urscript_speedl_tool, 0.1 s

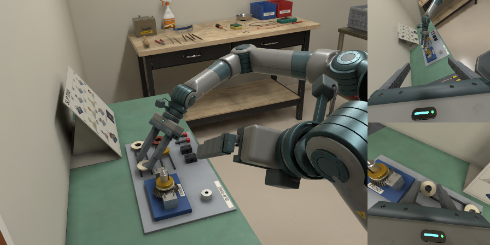R -185 633 931, -57 70 -42, -60 -1 80, 55. L 69 337 480, -33 57 75, 91 40 11, 128. Base. Camera 685, -4 47 88, 100 8 0

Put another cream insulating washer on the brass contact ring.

speedl(in_tool([0.125, -0.160, -0.127, -0.44, 0.07, 0.42]), a=5) # right
rq_move(166) # right
speedl(in_tool([0.000, 0.000, 0.000, 0.00, 0.00, 0.00]), a=5) # left
rq_move(0) # left
set_base([0.000, 0.000, 0.00])
